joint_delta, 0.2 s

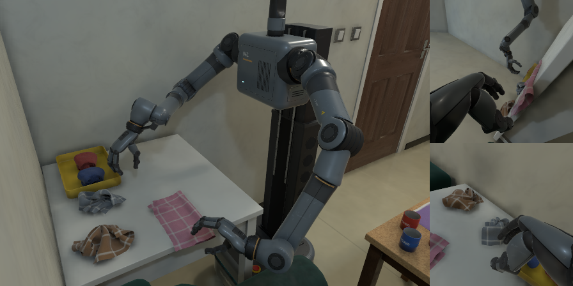R joints 39 30 -48 92 25 -68 55, 642 -58 885, -4 11 -99, 100 7 -3, 42, tips 17 18 124, 26 76 125, 6 76 124, -15 76 121. L joints 32 65 -92 66 43 72 3, 538 325 813, 64 -54 -54, -12 63 -77, 52, tips 17 -12 123, 27 -81 124, 6 -81 125, -16 -81 121. Torso joints 688. Base. Camera 861 925 1477, -46 -76 -46, -86 51 0

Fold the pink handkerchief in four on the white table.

R490508502502484516504499t500500500i500500500m500500500r500500500 L489408490353496619520499t500500500i500500500r500500500 B500500500
